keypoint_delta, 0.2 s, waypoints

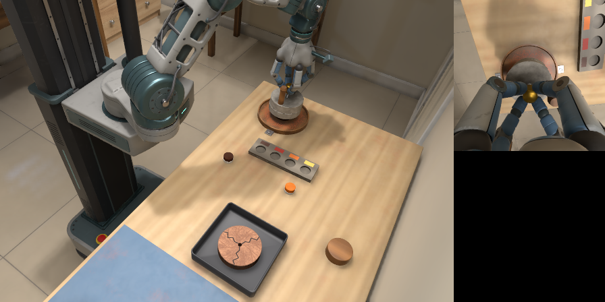R 225 661 886, 0 100 -1, -100 0 -8, 18, tips 0 -18 156, 20 0 157, 0 19 157, -17 0 157. Base. Camera 791, 4 74 67, 100 -5 0

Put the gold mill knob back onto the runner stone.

R500508501485500498513500501t500533477i451501457m500453460r545501461 B500500500
